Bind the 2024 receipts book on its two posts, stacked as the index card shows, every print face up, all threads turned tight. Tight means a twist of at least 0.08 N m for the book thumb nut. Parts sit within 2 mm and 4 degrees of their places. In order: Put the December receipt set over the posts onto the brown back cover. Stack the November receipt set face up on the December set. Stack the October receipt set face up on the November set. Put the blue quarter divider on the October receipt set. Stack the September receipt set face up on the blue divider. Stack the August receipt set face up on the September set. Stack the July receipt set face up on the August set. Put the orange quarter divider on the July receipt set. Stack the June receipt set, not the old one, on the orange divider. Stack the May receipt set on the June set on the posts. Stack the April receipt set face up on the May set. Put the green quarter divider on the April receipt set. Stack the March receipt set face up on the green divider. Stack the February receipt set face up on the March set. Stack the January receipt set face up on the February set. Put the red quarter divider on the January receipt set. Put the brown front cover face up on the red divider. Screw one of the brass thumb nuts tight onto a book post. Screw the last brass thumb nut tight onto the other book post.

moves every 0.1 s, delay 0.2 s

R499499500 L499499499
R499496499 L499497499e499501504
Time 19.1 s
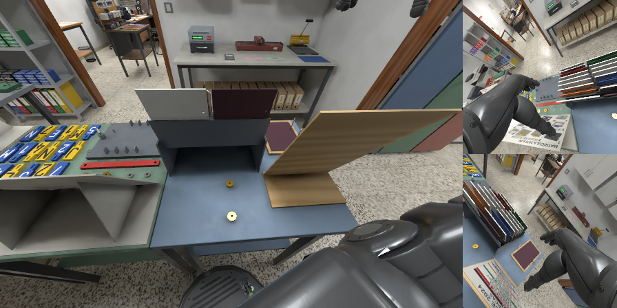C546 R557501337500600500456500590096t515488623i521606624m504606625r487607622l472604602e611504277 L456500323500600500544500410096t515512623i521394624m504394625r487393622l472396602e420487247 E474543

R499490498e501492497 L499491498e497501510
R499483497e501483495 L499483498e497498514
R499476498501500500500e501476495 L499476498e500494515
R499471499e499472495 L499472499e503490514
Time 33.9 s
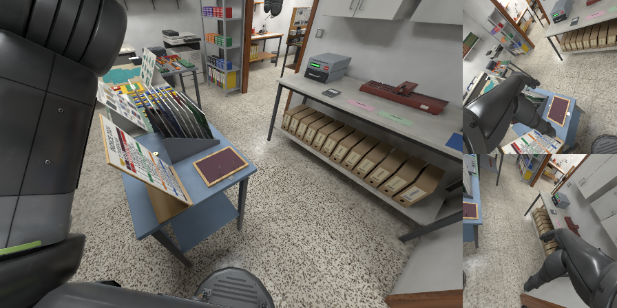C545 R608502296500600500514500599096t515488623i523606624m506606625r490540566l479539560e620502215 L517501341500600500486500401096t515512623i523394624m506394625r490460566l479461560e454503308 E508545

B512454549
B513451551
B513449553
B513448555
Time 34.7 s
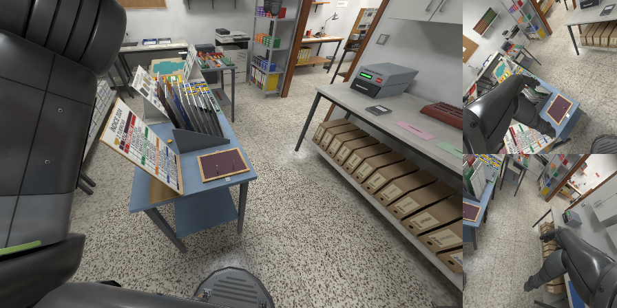C545 R608502296500600500514500599096t515488623i523606624m506606625r490540566l479539560e617502213 L517501341500600500486500401096t515512623i523394624m506394625r490460566l479461560e453503309 E508545

B516441562
B516441562
B516439563
B516439564
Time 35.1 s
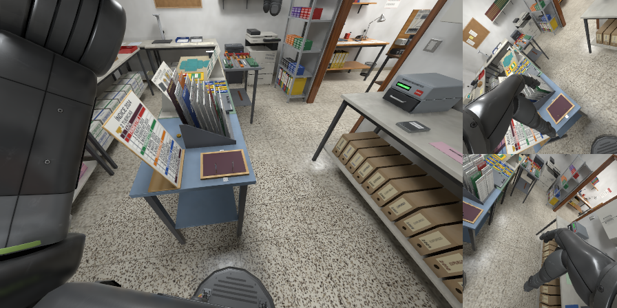C545 R608502296500600500514500599096t515488623i523606624m506606625r490540566l479539560e617502213 L517501341500600500486500401096t515512623i523394624m506394625r490460566l479461560e453503309 E508545

B516439564
B517439564
B517438565
B517438565
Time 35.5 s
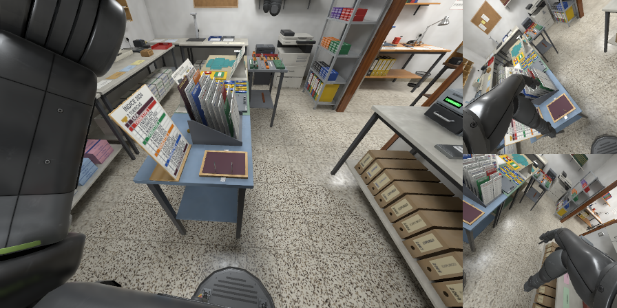C545 R608502296500600500514500599096t515488623i523606624m506606625r490540566l479539560e616502213 L517501341500600500486500401096t515512623i523394624m506394625r490460566l479461560e452503309 E508545

B516438565
B516438565
B516440563
B516440563
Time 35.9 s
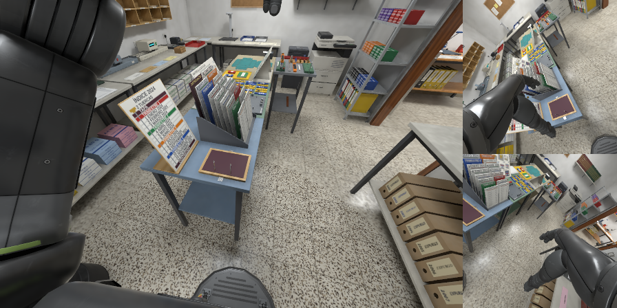C545 R608502296500600500514500599096t515488623i523606624m506606625r490540566l479539560e617502213 L517501341500600500486500401096t515512623i523394624m506394625r490460566l479461560e453503309 E508545

B516441562
B516441562
B515442561
B515443559
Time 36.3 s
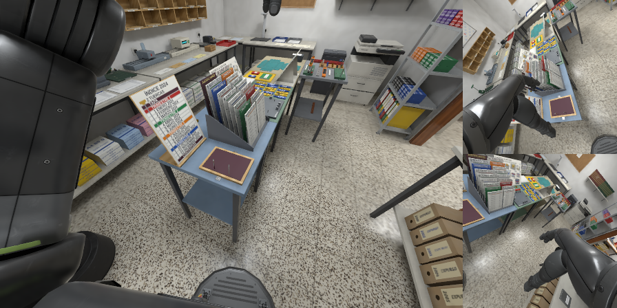C545 R608502296500600500514500599096t515488623i523606624m506606625r490540566l479539560e616502213 L516501341500600500486500401096t515512623i523394624m506394625r490460566l479461560e452503309 E508545

B514445557
B514446556
B513448554
B513450552
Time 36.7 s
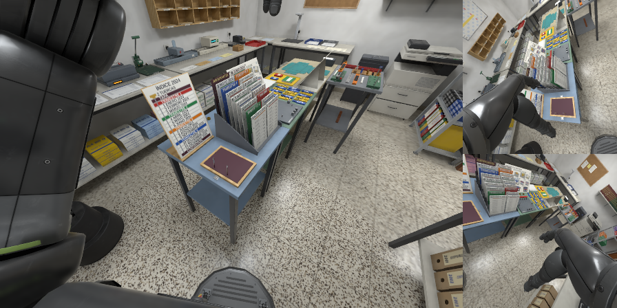C545 R608502296500600500514500599096t515488623i523606624m506606625r490540566l479539560e616502213 L517501341500600500486500401096t515512623i523394624m506394625r490460566l479461560e452503309 E508545

B512452551
B512454549
B511456546
B511457544
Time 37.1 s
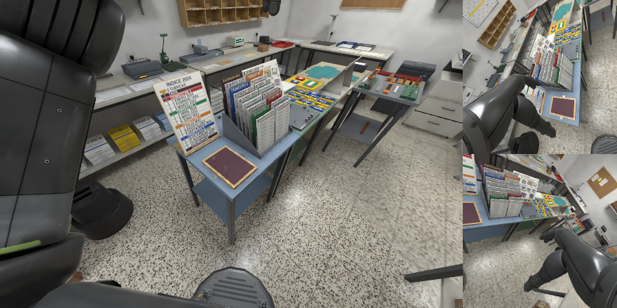C545 R608502296500600500514500599096t515488623i523606624m506606625r490540566l479539560e619502215 L516501341500600500486500401096t515512623i523394624m506394625r490460566l479461560e453503308 E508545

B510460541
B509463539
B508465536
B508468533
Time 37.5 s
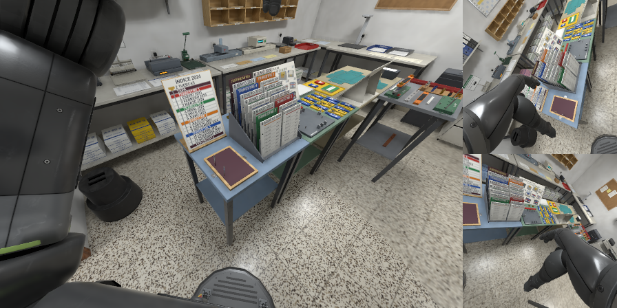C545 R608502296500600500514500599096t515488623i523606624m506606625r490540566l479539560e616502213 L516501341500600500486500401096t515512623i523394624m506394625r490460566l479461560e452503309 E508545

B507470531
B506473529
B505476525
B505479522
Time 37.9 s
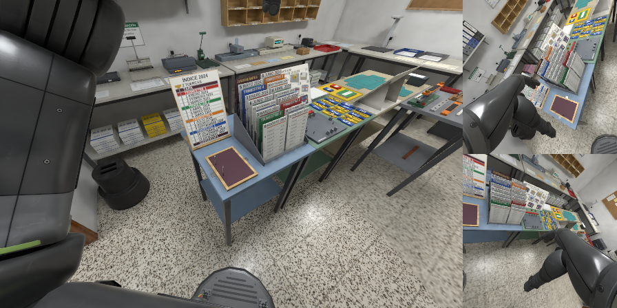C545 R608502296500600500514500599096t515488623i523606624m506606625r490540566l479539560e616502213 L516501341500600500486500401096t515512623i523394624m506394625r490460566l479461560e452503309 E508545

B504482518
B503485515
B503488513
B502491510
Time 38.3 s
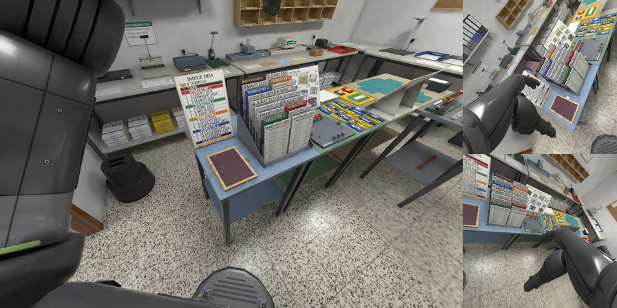C545 R608503296500600500514500599096t515488623i523606624m506606625r490540566l479539560e616502212 L516501341500600500486500401096t515512623i523394624m506394625r490460566l479461560e452503308 E508545

B501494506
hold
hold
hold
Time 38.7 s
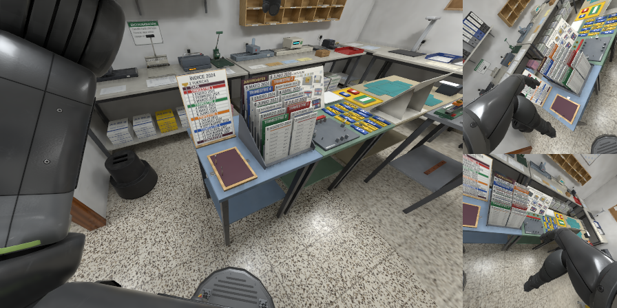C545 R608503296500600500514500599096t515488623i523606624m506606625r490540566l479539560e616502212 L516501341500600500486500401096t515512623i523394624m506394625r490460566l479461560e452503308 E508545

hold
hold
hold
B500499501
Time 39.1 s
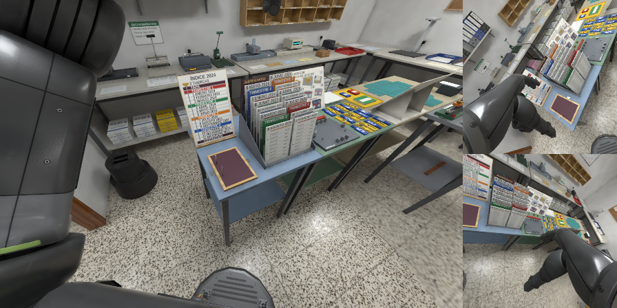C545 R608502296500600500514500599096t515488623i523606624m506606625r490540566l479539560e617502212 L516501341500600500486500401096t515512623i523394624m506394625r490460566l479461560e453503309 E508545

B502495504
B506489509
B510482516
B513475522
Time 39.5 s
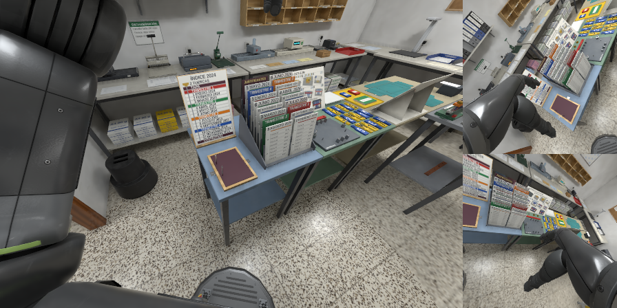C545 R608502296500600500514500599096t515488623i523606624m506606625r490540566l479539560e617502213 L517501341500600500486500401096t515512623i523394624m506394625r490460566l479461560e453503308 E508545

B516468528
B520462532
B523457537
B526453541
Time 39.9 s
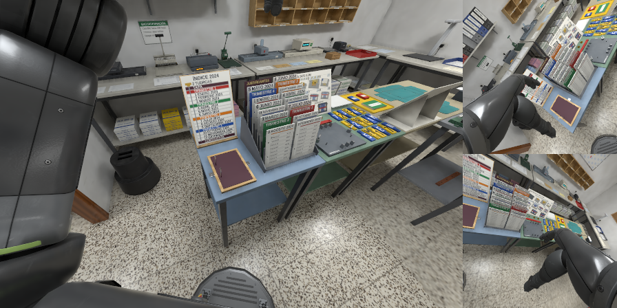C545 R608502296500600500514500599096t515488623i523606624m506606625r490540566l479539560e618502213 L517501341500600500486500401096t515512623i523394624m506394625r490460566l479461560e454503309 E508545

B528449545
B529447546
B530445549
B531444549
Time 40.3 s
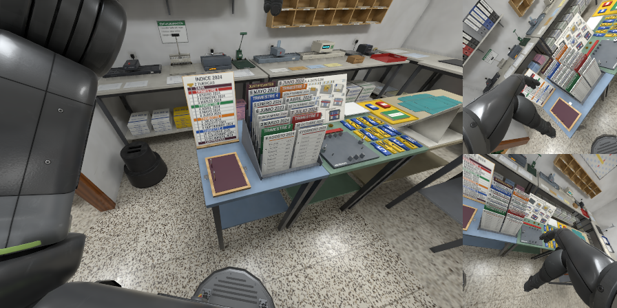C545 R608502296500600500514500599096t515488623i523606624m506606625r490540566l479539560e617502213 L517501341500600500486500401096t515512623i523394624m506394625r490460566l479461560e453503309 E508545

B532443550
B531444550
B530446548
B529447546
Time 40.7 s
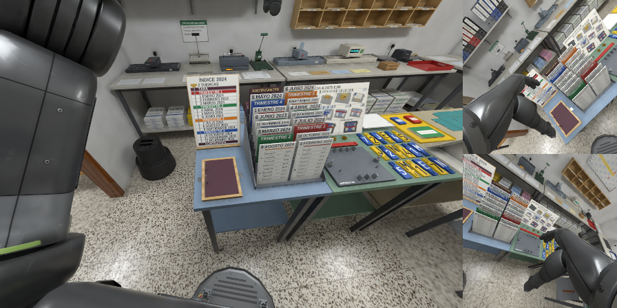C545 R608502296500600500514500599096t515488623i523606624m506606625r490540566l479539560e617502213 L517501341500600500486500401096t515512623i523394624m506394625r490460566l479461560e453503309 E508545

B527451543
B524454540
B521460535
B519464531
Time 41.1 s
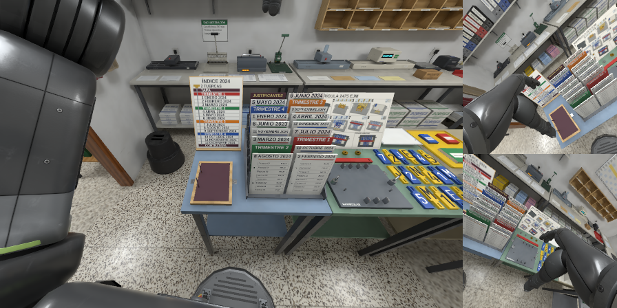C545 R608502296500600500514500599096t515488623i523606624m506606625r490540566l479539560e616502213 L516501341500600500486500401096t515512623i523394624m506394625r490460566l479461560e452503309 E508545

B516471525
B512477520
B508484514
B504491508
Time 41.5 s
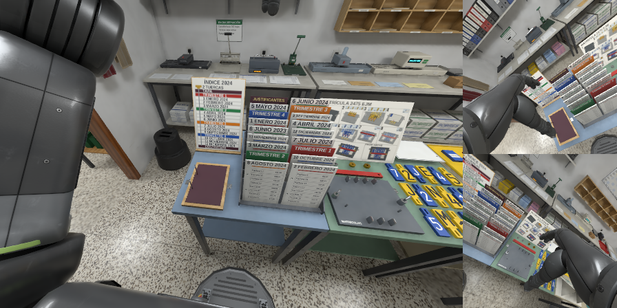C545 R607503296500600500514500599096t515488623i523606624m506606625r490540566l479539560e615502212 L516501341500600500486500401096t515512623i523394624m506394625r490460566l479461560e451503308 E508545

hold
hold
hold
hold
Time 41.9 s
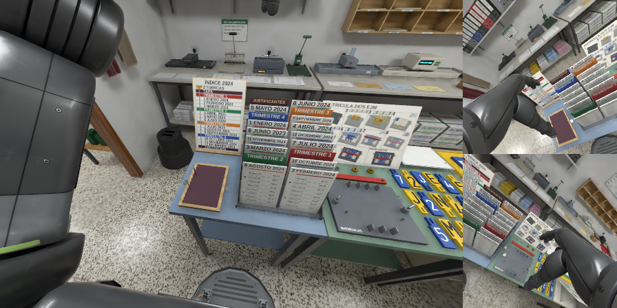C545 R607503296500600500514500599096t515488623i523606624m506606625r490540566l479539560e615502212 L516501341500600500486500401096t515512623i523394624m506394625r490460566l479461560e451503308 E508545

hold
hold
hold
hold
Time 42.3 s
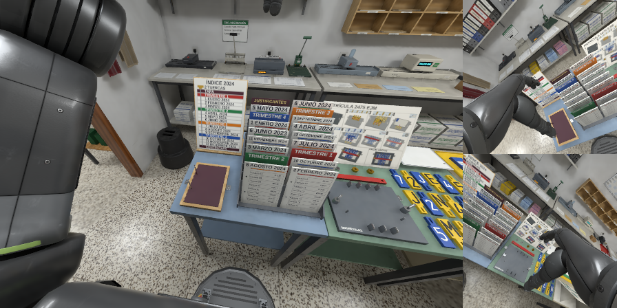C545 R608502296500600500514500599096t515488623i523606624m506606625r490540566l479539560e617502213 L517501341500600500486500401096t515512623i523394624m506394625r490460566l479461560e453503309 E508545

hold
R494505507501500500500t500505501i500492501m500495500 L493506501498500497500t500495501i500508501m500505500e491502503
R490513515502500500500t500510501i500486501m500489500 L489513503496499494500t500490501i500514501m500511500e479505506
R486521524503500499500t500511501i501486501m500488500 L484521505493498492500t500489501i501514501m500512500e469509508
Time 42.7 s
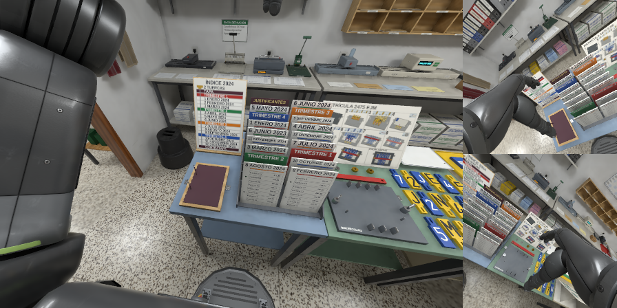C545 R608502296500600500514500599096t515488623i523606624m506606625r490540566l479539560e617502212 L517501341500600500486500401096t515512623i523394624m506394625r490460566l479461560e452503308 E508545

R482525529504500499500t500513500i501489500m500488500 L480524506491498490500t500487500i501511500m500512500e462511508
R481528532505500499500t500512500i500489500m500488500 L478528507490498488500t500488500i500511500m500512500e457514507
R480528533505500500500t500512500i500489500m500488500 L477529507490498488500t500488500i500511500m500512500e456516505
R480528533505500500500t500513500i500489500m500488500 L477530506490498488500t500487500i500511500m500512500e459522505
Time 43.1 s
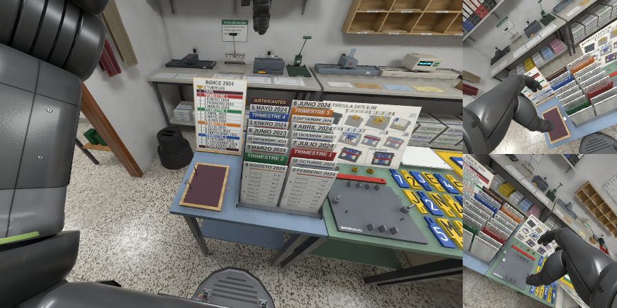C545 R603510304501600504514496599076t515500624i524589626m506593625r490540566l479539560e618503215 L512509342510599492488493401076t515500624i524411626m506407625r490460566l479461560e441506311 E508545

R481528532506501499500t500512500i500488500m500488500 L478529505490498488500t500488500i500511500m500512500e463528507
R481528531506501499500t500510500i500487500m500488500 L478529505490498488500t500490500i500506500m500511500e465532507
R481527531506500499500t500509500i500487500m500488500 L478529506490498488500t500498500i500504500m500505500e466532504
R481528532505500499500t500509500i500494500m500488500 L477530506490498488500t500498500m500503500
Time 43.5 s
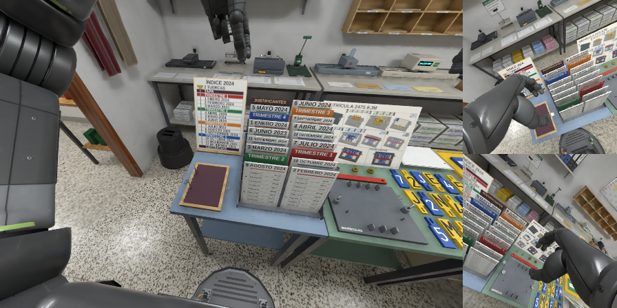C545 R596522318502599510514489598045t515516624i524575626m506578625r490540566l479539560e618502220 L504521344527594479488482402045t515484624i524425626m506423625r490460566l479461560e424515314 E508545

R480529533505500499500t500510500i500495500m500495500 L477530506490498488500t500500499i500502500
R480528532505500500500t500503500m500498500 L478530506491498488500t500492499i499505499m500505499r500499498l500499499
R480528532506500500500t500504499i499495499m500497499r500500499l500500499 L478531505490498488500t499500500i500501500m501500500r500499500l500499500e472539496
R481528531506500499500t500501500i500499500m500497500r500500499e492495531 L478530505490498488500t500494499i500503499m500503499r500500499l500500499
